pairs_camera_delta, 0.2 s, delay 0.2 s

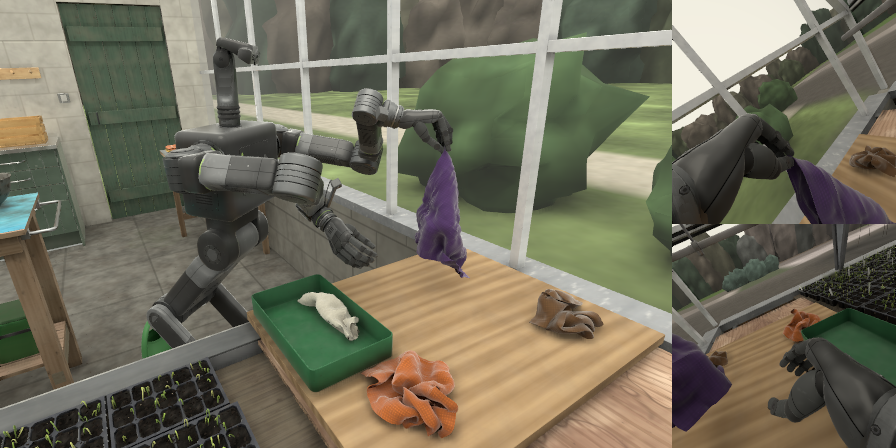R 96 71 1081, 86 50 14, -6 36 -93, 50, tips 15 14 124, 21 79 125, 4 80 125, -13 79 122, -28 82 109. L 277 -196 1023, 58 78 23, -81 54 22, 0, tips 15 -41 125, 22 -53 126, 4 -52 125, -13 -47 122, -28 -49 109. Base. Camera 1379, -4 -93 -36

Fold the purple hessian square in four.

R: grip=-1 thumb thumb_x=+0 thumb_y=+0 thumb_z=+0 ring ring_x=+0 ring_y=+0 ring_z=+0 little little_x=+1 little_y=-1 little_z=+0 | L: position x=+0 y=-1 z=-2 rotation rx=+9.4 ry=+7.0 rz=-2.5 grip=+1 thumb thumb_x=+1 thumb_y=-12 thumb_z=-4 index index_x=-1 index_y=+8 index_z=-3 middle middle_x=+0 middle_y=+3 middle_z=-2 ring ring_x=+1 ring_y=+1 ring_z=+0 little little_x=+0 little_y=+0 little_z=+0 | base forward=+0 left=+0 turn_left=+0.0
